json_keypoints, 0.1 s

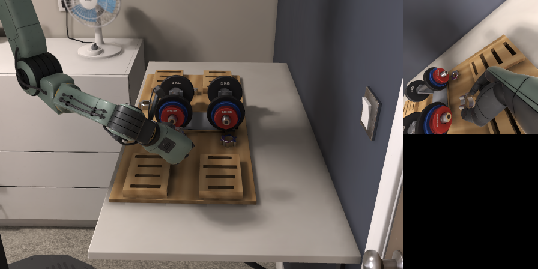R 416 -348 89, 47 81 -36, 55 -59 -59, 21, tips 20 27 148, 20 81 150, 8 54 76, -13 52 68. Base. Camera -144 -1385 738, 46 75 -48, 85 -52 1
{"arm": {"points": [360.1, -444.9, 132.0, 404.6, -335.9, 100.9, 427.5, -360.2, 76.3], "thumb": [19.8, 27.0, 148.4], "index": [20.5, 80.9, 150.1], "middle": [8.2, 54.1, 75.7], "ring": [-13.3, 51.5, 67.9]}, "base": [0.0, 0.0, 0.000]}

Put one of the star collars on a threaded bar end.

{"arm": {"points": [369.8, -430.5, 123.1, 413.6, -321.0, 97.3, 431.1, -334.6, 82.9], "thumb": [22.7, 56.2, 139.7], "index": [25.1, 51.7, 140.0], "middle": [8.2, 54.1, 76.4], "ring": [-13.2, 51.6, 67.9]}}
